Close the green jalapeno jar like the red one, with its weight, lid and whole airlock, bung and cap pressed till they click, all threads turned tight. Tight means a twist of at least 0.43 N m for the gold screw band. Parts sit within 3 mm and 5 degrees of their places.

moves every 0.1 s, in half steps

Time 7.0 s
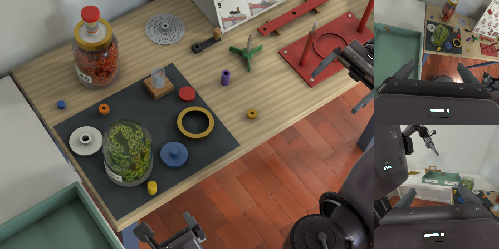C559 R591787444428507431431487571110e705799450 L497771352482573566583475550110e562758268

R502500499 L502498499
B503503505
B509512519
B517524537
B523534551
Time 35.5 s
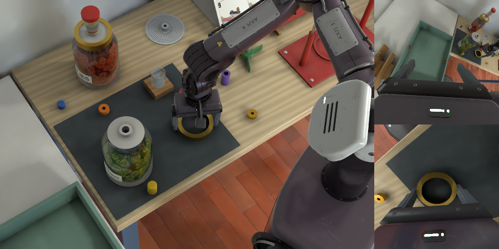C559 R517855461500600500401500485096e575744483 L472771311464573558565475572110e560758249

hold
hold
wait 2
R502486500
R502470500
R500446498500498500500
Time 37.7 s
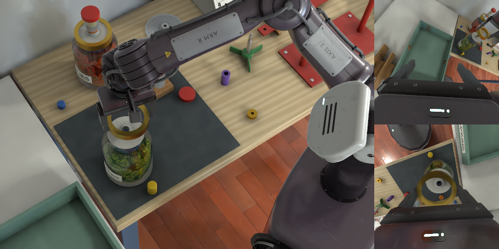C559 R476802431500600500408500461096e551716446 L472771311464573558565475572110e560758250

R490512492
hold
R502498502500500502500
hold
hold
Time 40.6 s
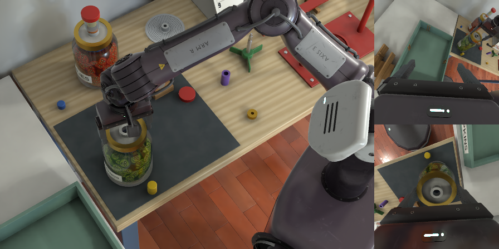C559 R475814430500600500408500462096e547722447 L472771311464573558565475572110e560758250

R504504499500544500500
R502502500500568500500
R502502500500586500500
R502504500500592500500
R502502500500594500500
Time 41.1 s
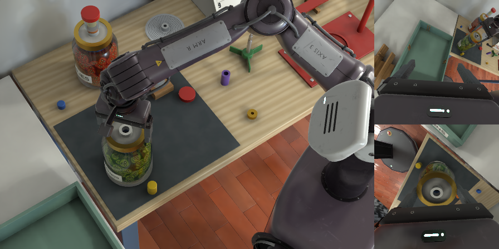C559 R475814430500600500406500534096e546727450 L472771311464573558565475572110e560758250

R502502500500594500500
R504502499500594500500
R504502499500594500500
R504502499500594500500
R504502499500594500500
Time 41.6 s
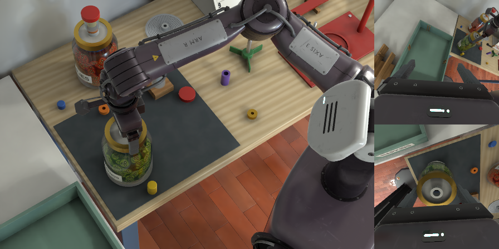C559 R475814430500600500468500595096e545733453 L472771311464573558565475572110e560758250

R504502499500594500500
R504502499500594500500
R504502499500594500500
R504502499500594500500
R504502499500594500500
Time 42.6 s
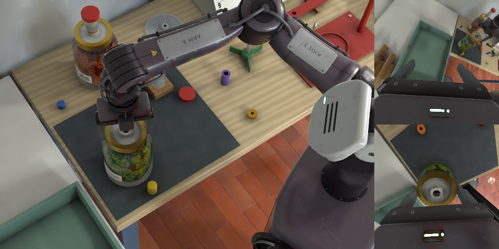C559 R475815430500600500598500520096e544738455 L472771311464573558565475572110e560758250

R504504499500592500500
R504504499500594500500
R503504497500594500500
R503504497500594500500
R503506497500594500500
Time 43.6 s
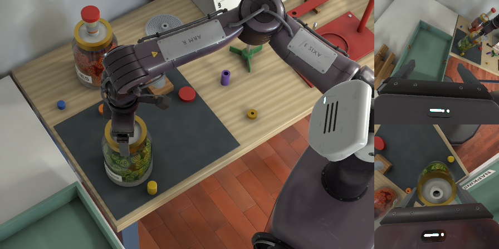C559 R475815430500600500491500400096e544738455 L472771311464573558565475572110e560758250

R504504499500570500500
R502504500500548500500
R502504500500522500500
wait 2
R502500502
hold
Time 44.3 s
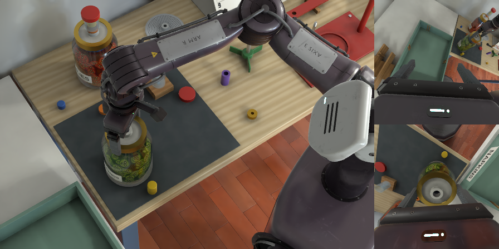C559 R475815430500600500463500407096e544738455 L472771311464573558565475572110e560758249

hold
hold
R502498502
hold
hold
hold
R502498502500500500513
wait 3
R504500499
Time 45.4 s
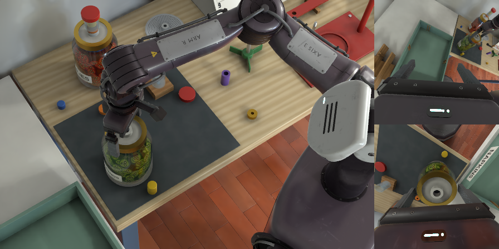C559 R475815430500600500463500407109e544738455 L472771311464573558565475572110e560758250

hold
R504500499500496500500
R504500499500478500500e500486492
R504502499500456500500e502466483
R504502499500428500500e507450476
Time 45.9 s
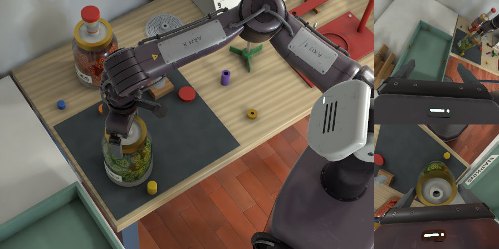C559 R475816430500600500480500402109e544734454 L472771311464573558565475572110e560758250

R504500501498406500500e507454476
R504498501500400500500
R504498501500398500500
R502500502500398500500
R502500502500398500500
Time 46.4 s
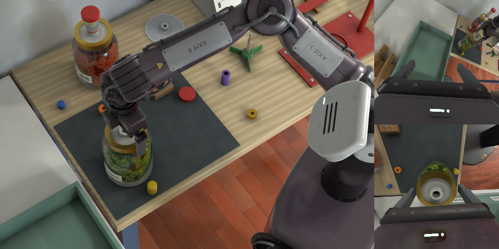C559 R475816430500600500568500427109e546725449 L472771311464573558565475572110e560758250

R502498500498398500500
R502498500498398502500
R502498502500398502500e503474477
R504498501500398500500
R502498502500396500500e500488482
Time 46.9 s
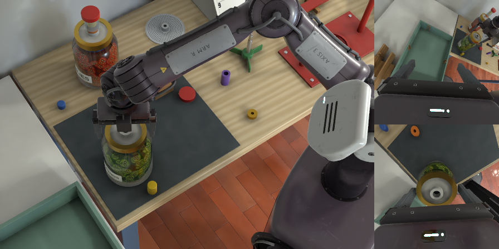C559 R475816430500600500599500517109e547719444 L472771311464573558565475572110e560758250

R502500502500396500500e499500494
R502500500500398500500e497502497
R502498500500398500500e498502498
R502498500500398500500e498504498
R504498499500398500500e498502498
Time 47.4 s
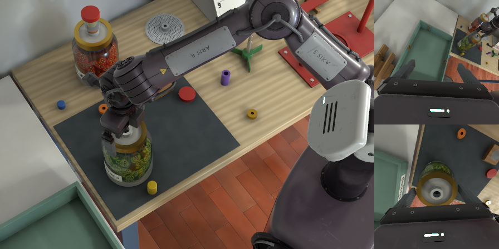C559 R475816430501600500540500592109e547718443 L472771311464573558565475572110e560758250

R504498499500396500500e498502498
R502498502498396500500e500500498
R502500502498398500500e499500496
R504500499500398500500e499500496
R504498499500398500500e498504498
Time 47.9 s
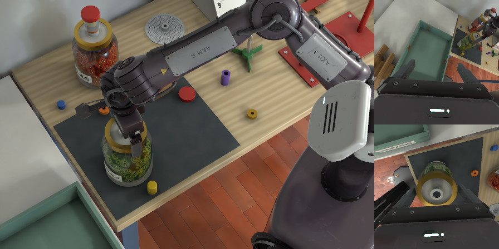C559 R475816430501600500445500584109e547718443 L472771311464573558565475572110e560758250

R504498499500398500500e498504500
R504500501500398500500e499500496
R504500501500400500500e499498494
R504498499500418500500
R502498500500442500476e498502500
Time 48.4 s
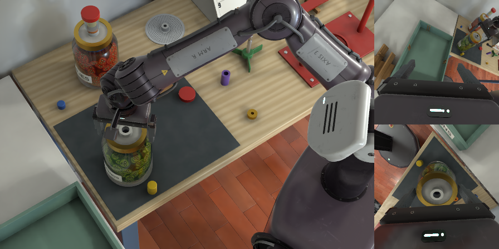C559 R475816430500600500400500507109e548717442 L472771311464573558565475572110e560758250

R502498502500466500500
R502498502498486500500
R504498501500496500500
hold
hold
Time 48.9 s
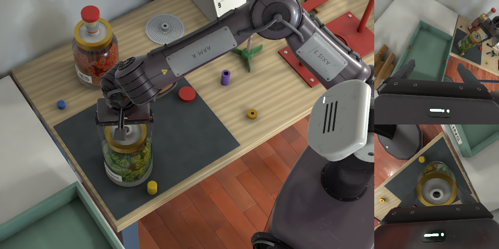C559 R475816430500600500400500491096e548717442 L472771311464573558565475572110e560758250

R504498499500500500500
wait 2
R502502500500520500500
R502508500500558500500
R502512502500586500500
R502516502500592500500
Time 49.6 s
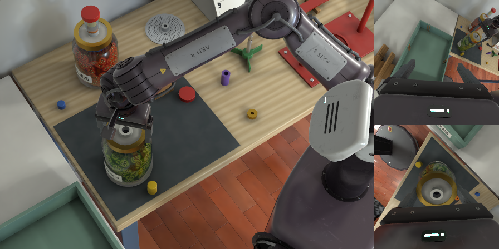C559 R475816430500600500402500520096e547720445 L472771311464573558565475572110e560758250

R502518502500592500500
R504518501500594500500
R504518501500594500500
R504518501500594500500
R504516501500594502500
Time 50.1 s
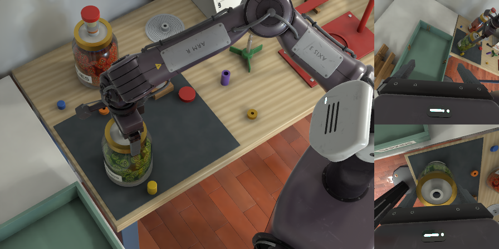C559 R475816430501600500461500592096e545727449 L472771311464573558565475572110e560758249

R504516501500594500500
R504518501500594500500
R504518499500594500500
R504516499500590500500
R504518499500572500500
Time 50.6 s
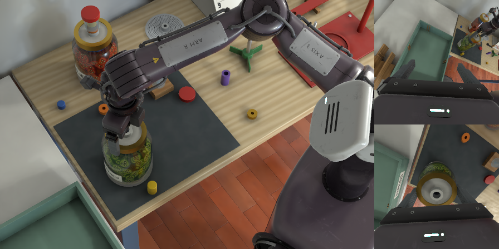C559 R475816430500600500546500589096e544734453 L472771311464573558565475572110e560758250

R504518499500552500500
R504518499500534500500
R504518499500524500500
R504518499500520500500
R504520499500520498500
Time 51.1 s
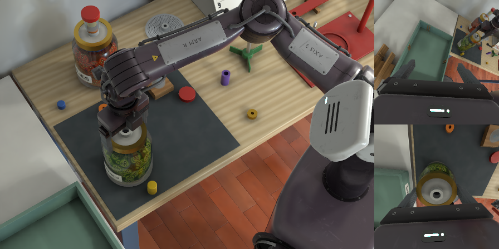C559 R475816430500600500572500570096e544736454 L472771311464573558565475572110e560758250

R504520499500522498500
R502498500500494500500
hold
R502496500500494502500
hold
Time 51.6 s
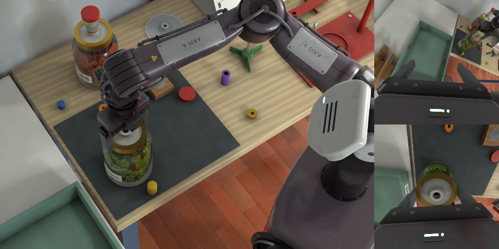C559 R475817430500600500572500569095e544736454 L472771311464573558565475572110e560758250

hold
R500496500500500502514
hold
R502494500e501490496
R502496502
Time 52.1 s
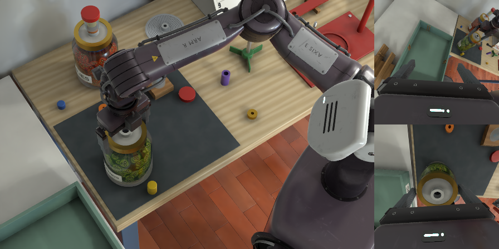C559 R474816430499600500572500569109e544735454 L472771311464573558565475572110e560758250

R505500503500500500500
hold
hold
hold
R502498500
hold
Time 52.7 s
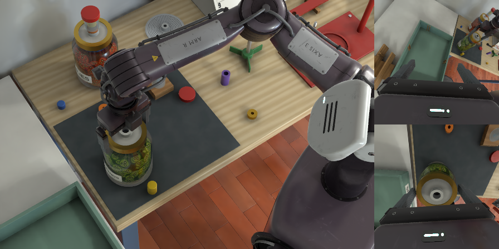C559 R475816430500600500572500569109e544735454 L472771311464573558565475572110e560758250

hold
R504486501e500484490
R504470501e505468485
R504460499e506462482
R502460502e508462480
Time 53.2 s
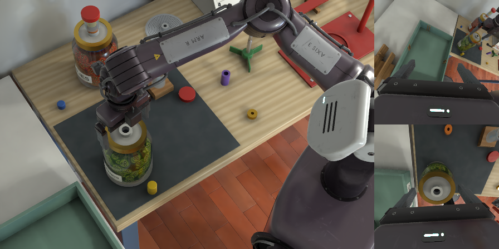C559 R475811430499600500572500569109e546729452 L472771311464573558565475572110e560758250

R499464515503494505500e509464484
R494468530508488508460e517466492
R487472552511482514460e519472502
R482478567514478517460
R480490576515476519500
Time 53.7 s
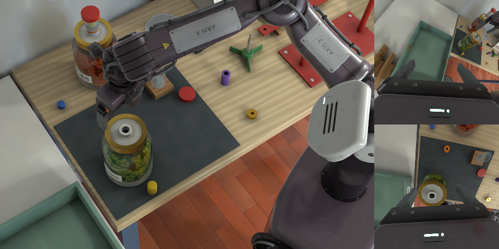C559 R471803441489599508562501578095e551720452 L472771311464573558565475572110e560758250

R478502577515476521460
R477516573515476523468
R480530566513476522500
R482544557511474522500
R484552549510474525500
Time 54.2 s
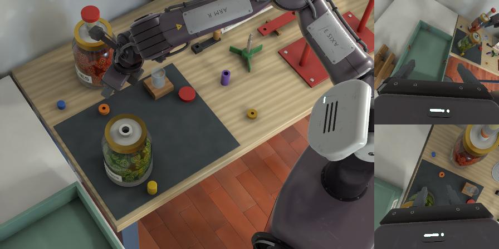C559 R464809460467593515542500591048e559723463 L472771311464573558565475572110e560758250

R486560540510476525500
R489564533508476525500e523554550
R489568525506476525500e529574557
R492570518506476525500e533584554
R493570514506476525500e532582544
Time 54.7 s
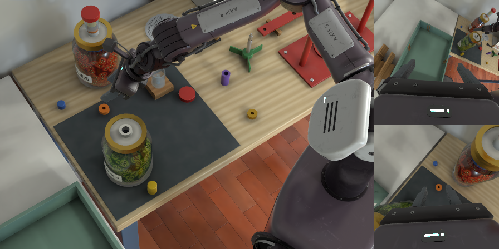C559 R461826468445583511521501598048e567739477 L472771311464573558565475572110e560758250

R494564510503476524500e525570531
R497552505500480518500e521560522
R500536502501486514500e516550515
R502522500500492510500
R500512500499496506500
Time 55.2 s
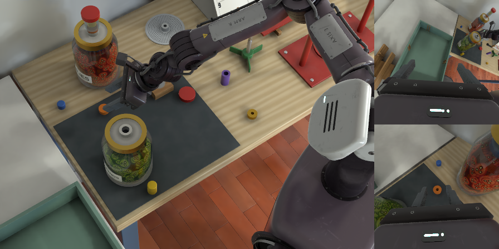C559 R459841470430571502503500600048e573754483 L472771311464573558565475572110e560758250

hold
hold
R502498500
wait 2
R496508499
R488518501
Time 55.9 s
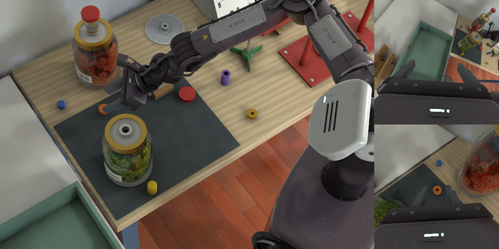C559 R459842470429571502503500600048e572755483 L472771311464573558565475572110e560758250

R484528500
R484534502
R490530502
R500522500500498502468
R504512501
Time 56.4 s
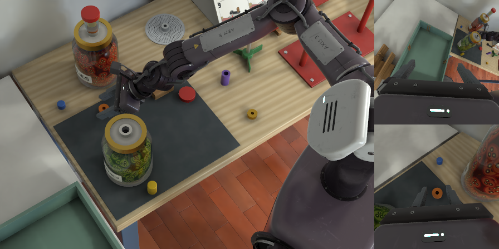C559 R454850470429571501502500600048e567760481 L472771311464573558565475572110e560758250

R504504501500500500500
hold
hold
hold
hold
